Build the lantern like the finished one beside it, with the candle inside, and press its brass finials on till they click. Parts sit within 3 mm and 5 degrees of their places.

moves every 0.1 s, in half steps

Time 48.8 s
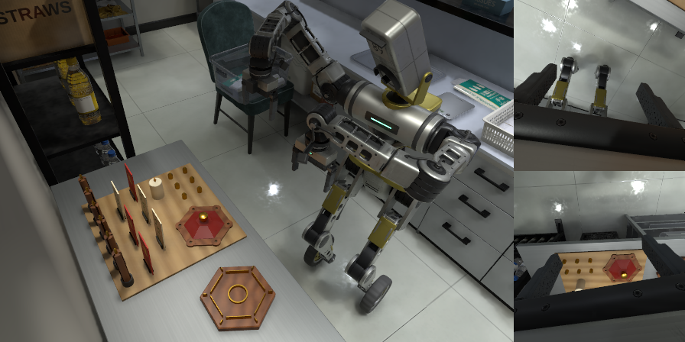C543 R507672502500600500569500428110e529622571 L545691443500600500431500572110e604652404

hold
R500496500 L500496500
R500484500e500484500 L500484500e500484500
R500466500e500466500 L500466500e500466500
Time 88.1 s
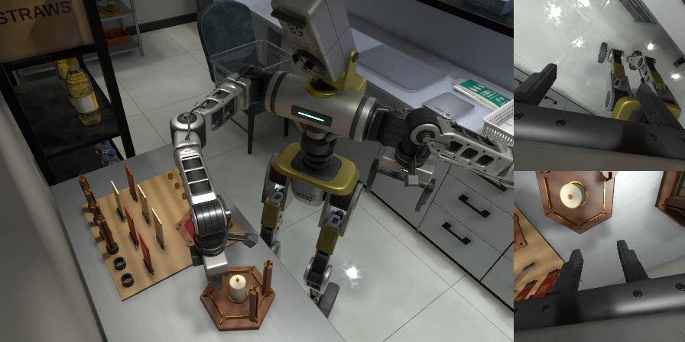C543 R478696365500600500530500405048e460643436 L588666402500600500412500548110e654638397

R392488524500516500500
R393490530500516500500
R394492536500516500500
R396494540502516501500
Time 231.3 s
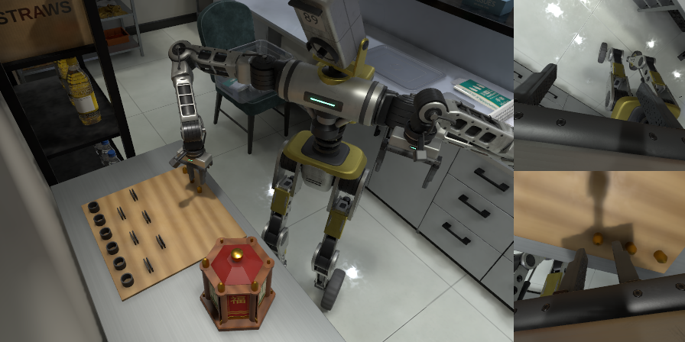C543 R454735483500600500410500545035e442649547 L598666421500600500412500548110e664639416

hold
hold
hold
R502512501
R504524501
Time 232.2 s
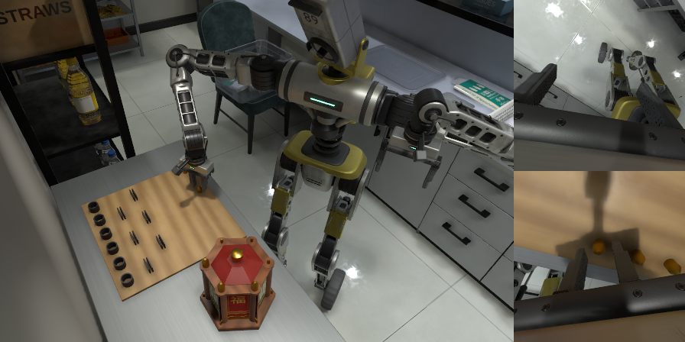C543 R455745484500600500410500545035e440651543 L598666421500600500412500548110e664639416

R500516500
R500504500
hold
R500500500500500500465
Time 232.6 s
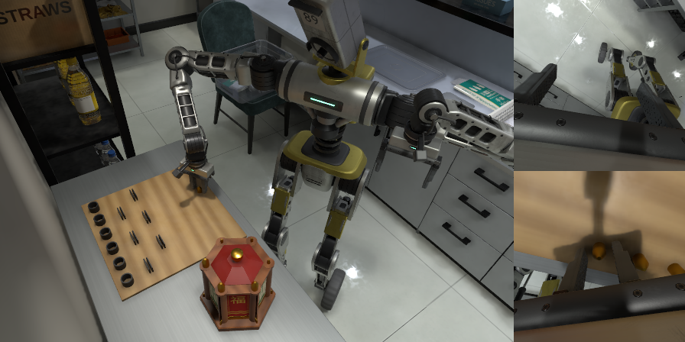C543 R455747484500600500411500545035e440652542 L598666421500600500412500548110e664639416

hold
hold
hold
R500498500
R501488498
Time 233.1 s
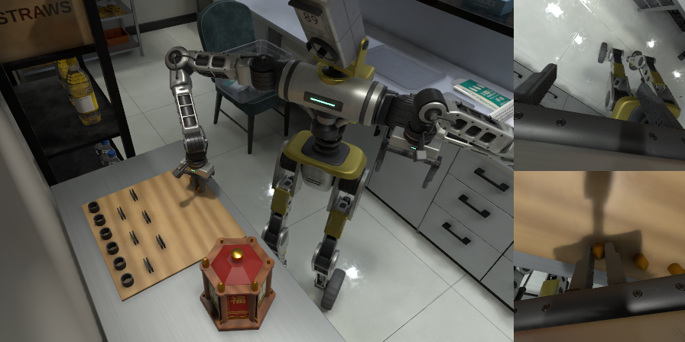C543 R455747484500600500410500545017e440652542 L598666421500600500412500548110e664639416

R503472492
R515454474
R529440454
R539436437
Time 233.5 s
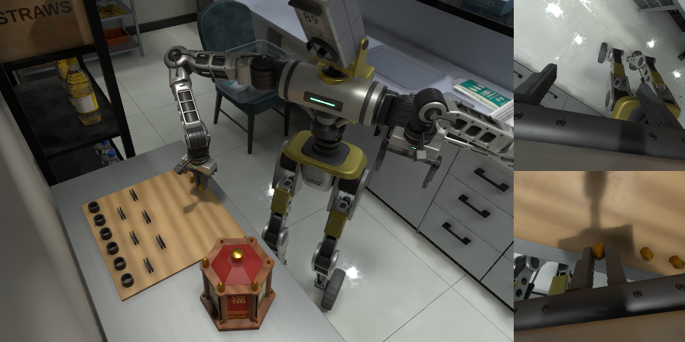C543 R459736477500600500411500545017e440651540 L598666421500600500412500548110e664639416

R545436426
R547440420e484488414
R548444419
R549446417
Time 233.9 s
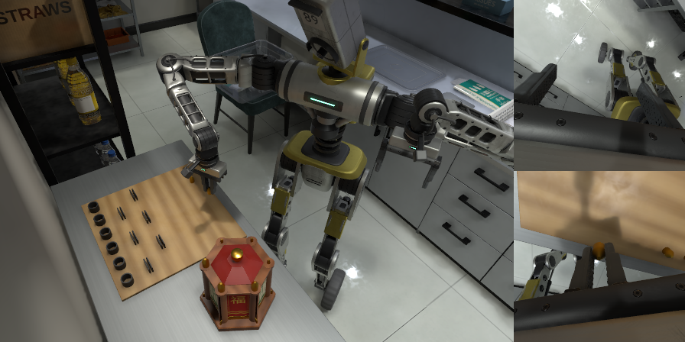C543 R469723459500600500410500545017e436649523 L598666421500600500412500548110e664639416

R552448417
R552450414
R552452414
R552454414e526476405
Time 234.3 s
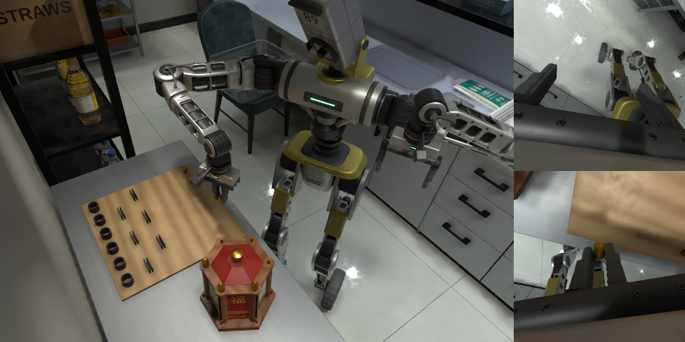C543 R480712440500600500410500545017e438646501 L598666421500600500412500548110e664639416

R553454412
R553456412
R554458413
R554462411
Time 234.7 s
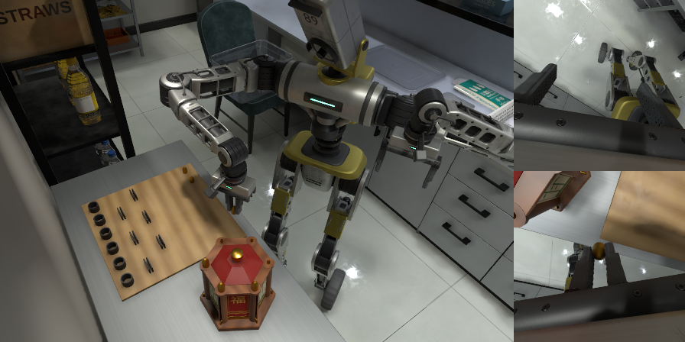C543 R491703421500600500411500545017e447641480 L598666421500600500412500548110e664639416

R554464411
R554466411
R555468409
R556472407
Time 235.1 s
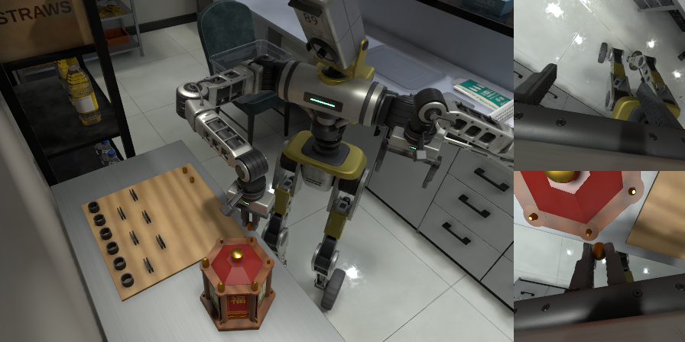C543 R503696401500600501410500545017e461639463 L598666421500600500412500548110e664639416

R556480407
R550494413
R543510425
R527522450
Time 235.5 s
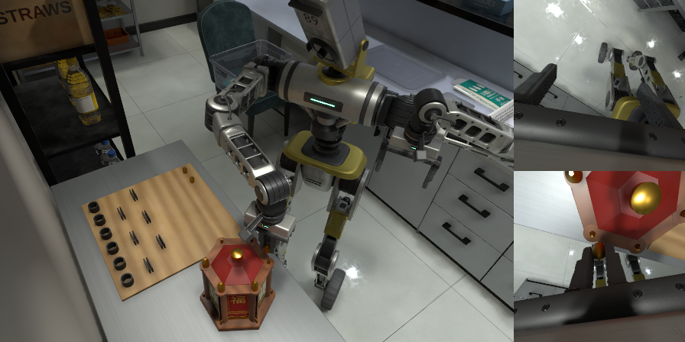C543 R513695385501600501410500545017e481640450 L598666421500600500412500548110e664639416

R510526477
R500516493
hold
R498502499
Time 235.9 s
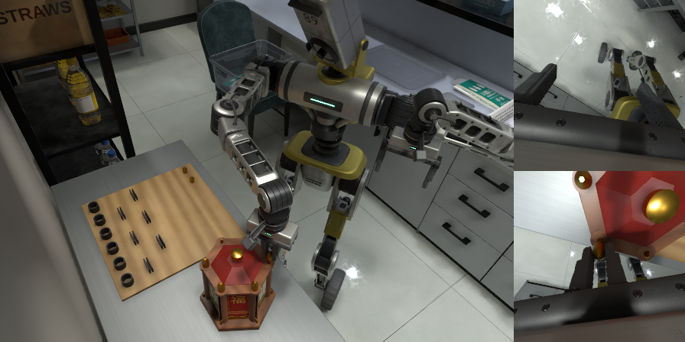C543 R514698382500600500410500545017e485642448 L598666421500600500412500548110e664639416

hold
hold
R499506502
R497512500
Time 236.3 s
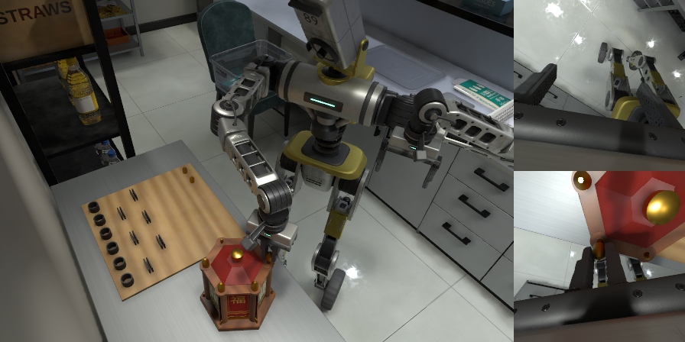C543 R514699382500600500410500545017e485642448 L598666421500600500412500548110e664639416

R497518500
R497518500
R500518500
R500516500500500500516
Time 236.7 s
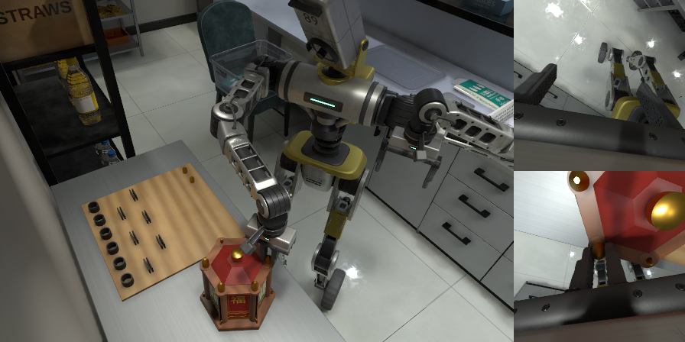C543 R514703382500600500410500545018e485644448 L598666421500600500412500548110e664639416

R500510500
hold
hold
R500498500
R500482500
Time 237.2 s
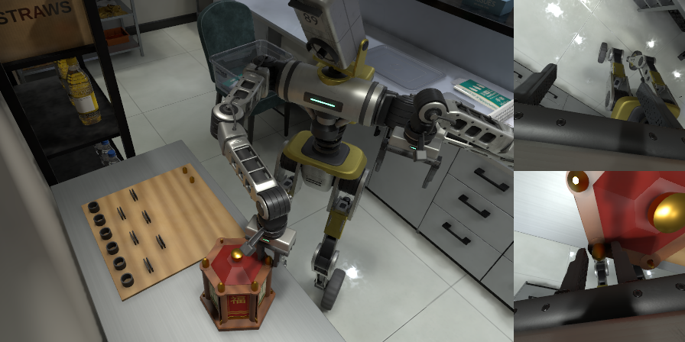C543 R513704382500600500410500545033e485645448 L598666421500600500412500548110e664639416

R500466500
R500470500
R500484500
R500494500
